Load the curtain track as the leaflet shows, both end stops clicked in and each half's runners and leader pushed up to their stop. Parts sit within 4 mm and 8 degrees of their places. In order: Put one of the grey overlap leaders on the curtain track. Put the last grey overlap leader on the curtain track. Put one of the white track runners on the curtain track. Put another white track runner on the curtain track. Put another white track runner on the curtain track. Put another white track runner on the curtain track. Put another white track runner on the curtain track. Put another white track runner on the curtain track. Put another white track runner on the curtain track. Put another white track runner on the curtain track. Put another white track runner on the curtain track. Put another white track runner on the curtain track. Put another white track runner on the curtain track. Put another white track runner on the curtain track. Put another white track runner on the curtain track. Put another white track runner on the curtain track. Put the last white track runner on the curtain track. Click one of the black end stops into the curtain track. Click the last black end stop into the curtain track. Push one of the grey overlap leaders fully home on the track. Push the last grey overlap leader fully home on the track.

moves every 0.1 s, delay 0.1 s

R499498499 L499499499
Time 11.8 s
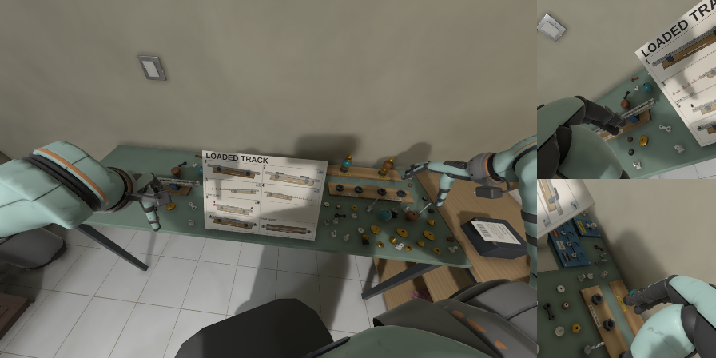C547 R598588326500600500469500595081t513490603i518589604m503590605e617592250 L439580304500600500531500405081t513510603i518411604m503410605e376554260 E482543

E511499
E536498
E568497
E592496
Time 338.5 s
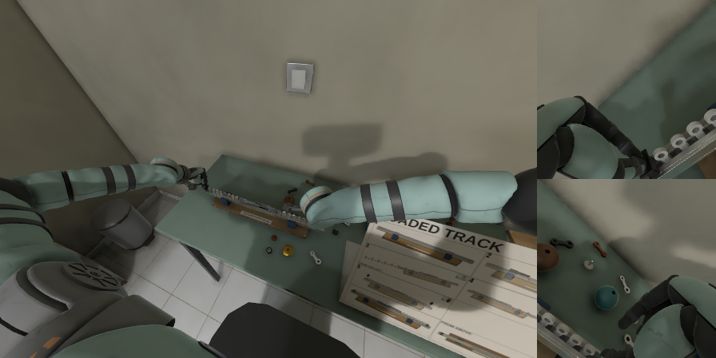C547 R529624326500600500549500587014t513520604i513558605m505537562e580545280 L426632370506600506474508404000t512467604i514456605m506462553e377556292 E523541

hold
hold
L500498498501500499500
L500498497503500499500
L500499497503501499500t502493498i501506498
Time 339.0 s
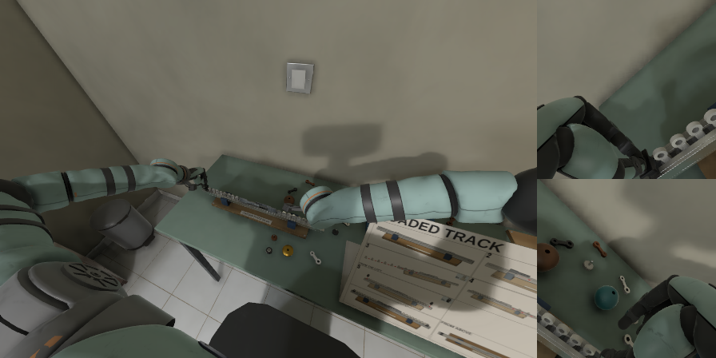C547 R529624326500600500549500587014t513520604i513558605m505537562e580545280 L426632370507599508475509404000t512467604i514456605m506462553e377556292 E523541

L500500498
L500501499501500500500
L501502499
L501502498
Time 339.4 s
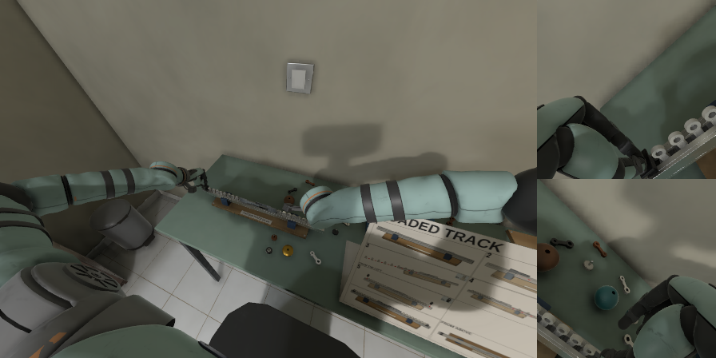C547 R529624326500600500549500587014t513520604i513558605m505537562e580545280 L426633370508599510474512404000t513467604i514456605m506462553e376558291 E523541

hold
hold
hold
L501499499
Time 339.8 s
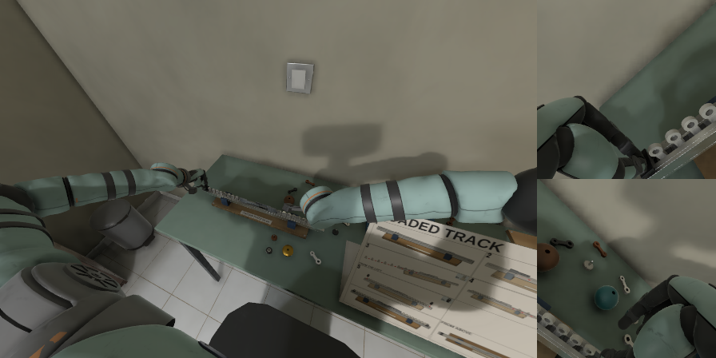C547 R529624326500600500549500587014t513520604i513558605m505537562e580545280 L426634370508599510474512404000t513467604i514456605m506462553e376558291 E523541

L501501499
L500502499
L500502499
L500503498
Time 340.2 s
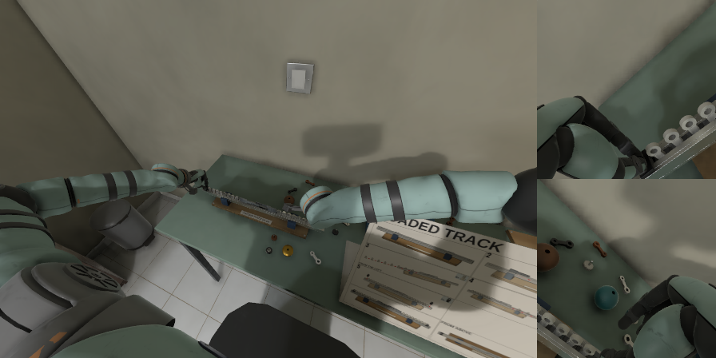C547 R529624327500600500549500587014t513520604i513558605m505537562e580545280 L426635370508599510474512404000t513467604i514456605m506462553e376559291 E523541

L500505499
L500507499
L499509499
L499511499t501495498i501507497
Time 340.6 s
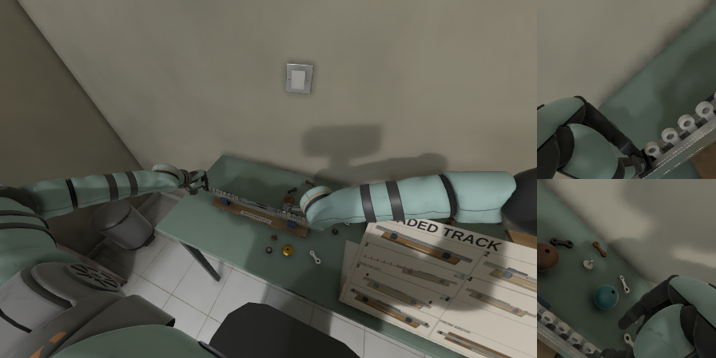C547 R529624327500600500549500587014t513520604i513558605m505537562e579546281 L426635371508599510474512404000t513466604i514455605m506462553e376560292 E523541

L500512500
L500500501t500496499m500500501
hold
hold
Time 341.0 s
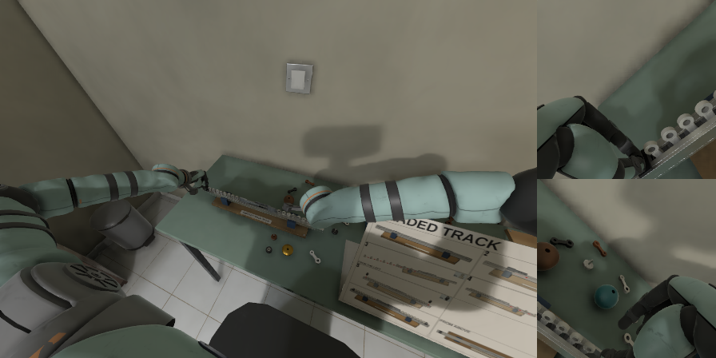C547 R529624327500600500549500587014t513520604i513558605m505537562e579546281 L426635370508599510474512404000t512467604i514456605m506462553e377560292 E523541

L500500498t501493498i501506498
hold
hold
L500498499
hold
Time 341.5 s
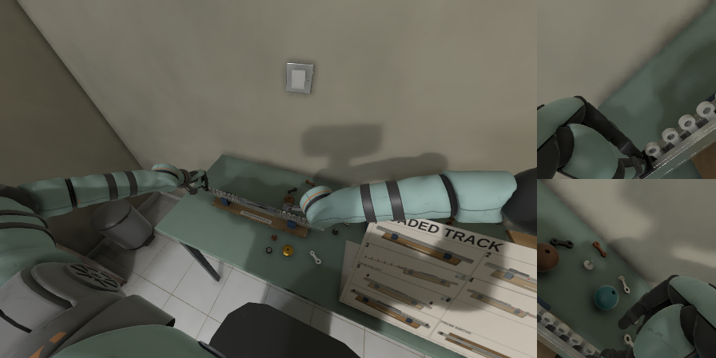C547 R529624327500600500549500587014t513520604i513558605m505537562e580545280 L426635370508599510474511404000t512467604i514456605m506462554e377559291 E523541

hold
Lm500500499
Lt501495498i501505498
R500492499 L500499499t500498499i500502499
R500483499 L500498499t500501500i500499500m500500501
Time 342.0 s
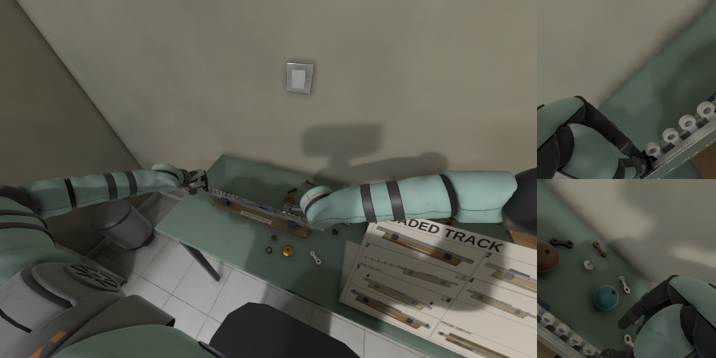C547 R529623326500600500549500587014t513520604i513558605m505537562e580545280 L426635370508599510474512404000t513467604i514456605m506462553e376559291 E523541

R501470498 L500491498t500501500m500500501
R501457498 L500482498t500502500i500498500
R500446498 L501475499497500502500t500502500i500498500
R500439499 L501474499495500504500t500506500i499493500m500500501
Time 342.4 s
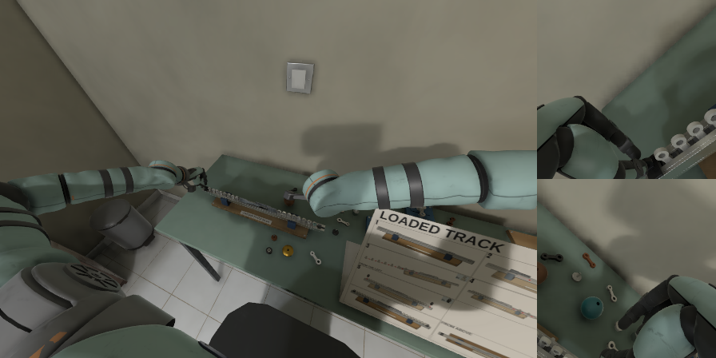C547 R529608326500600500549500587014t513520604i513558605m505537562e581537278 L426630370507599509474511404000t513469604i514455605m506462554e376556291 E523541

R501437499 L501481499494500505500t500509500i499489500m500499503
R501439499 L501490499494500505500m500501505
R500443499 L501496500496500503500i499494500
R500451499 L501498499m499500502
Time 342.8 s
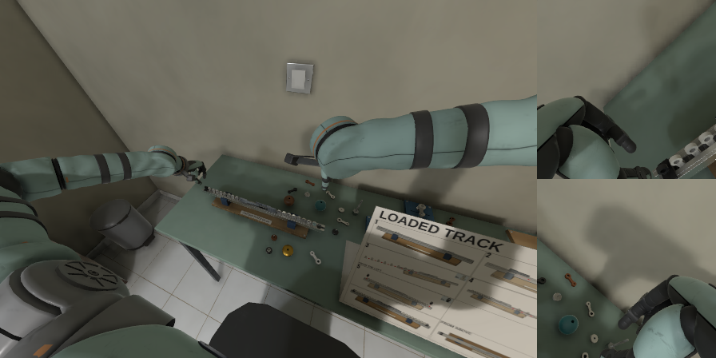C547 R529579326500600500549500587014t513520604i513558605m505537562e582516271 L425624370500600500474500403012t512478604i513444605m506463558e378550294 E523541

R500465499 Lm499500502
R500479498 Li500499500
R501490498 Lm500500502
hold
